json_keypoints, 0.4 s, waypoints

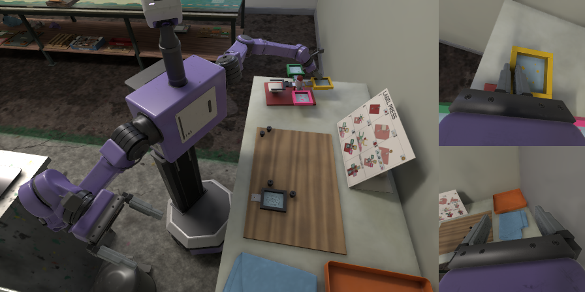R 400 -414 495, 87 34 -36, 37 -93 3, 94. L 248 858 99, 54 42 -73, 61 -79 0, 12. Base. Camera 645 -428 986, -45 45 -77, 76 65 -5
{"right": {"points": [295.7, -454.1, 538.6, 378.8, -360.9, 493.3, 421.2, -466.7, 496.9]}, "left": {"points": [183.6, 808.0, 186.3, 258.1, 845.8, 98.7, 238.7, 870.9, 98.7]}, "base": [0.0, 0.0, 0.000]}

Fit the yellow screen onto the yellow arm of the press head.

{"right": {"points": [295.7, -454.0, 538.7, 378.8, -360.8, 493.4, 421.2, -466.6, 496.9]}, "left": {"points": [183.7, 808.1, 186.2, 262.6, 840.0, 98.5, 234.1, 876.9, 98.6]}}
